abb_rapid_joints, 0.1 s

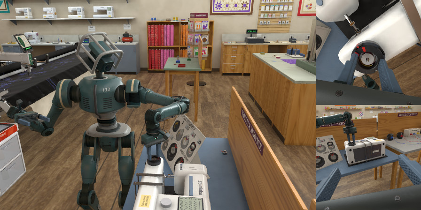R joints -9 32 42 129 -61 81 -54, 331 -268 350, 44 90 -7, 89 -42 18, 110. L joints 80 65 -74 98 -94 97 70, 460 363 232, 1 0 -100, 63 -78 0, 40. Torso joints 404. Base. Camera 1564 464 894, -94 -7 -34, -6 100 -2
T_ROB_R: MoveAbsJ [-9.1,31.7,41.9,128.7,-60.9,81.3,-53.9], vmax, fine, tool0;
T_ROB_R: g_MoveTo 110.0;
T_ROB_L: MoveAbsJ [80.1,65.2,-73.8,97.6,-93.6,97.2,70.3], vmax, fine, tool0;
T_ROB_L: g_MoveTo 39.7;
Set_torso [404.4];
Set_base [0.0,0.0,0.0];

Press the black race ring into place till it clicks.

T_ROB_R: MoveAbsJ [-8.6,32.1,41.3,128.7,-61.1,80.8,-53.4], vmax, fine, tool0;
T_ROB_L: MoveAbsJ [78.6,65.3,-74.5,97.2,-93.8,95.4,69.8], vmax, fine, tool0;
T_ROB_L: g_MoveTo 39.5;
Set_torso [402.8];
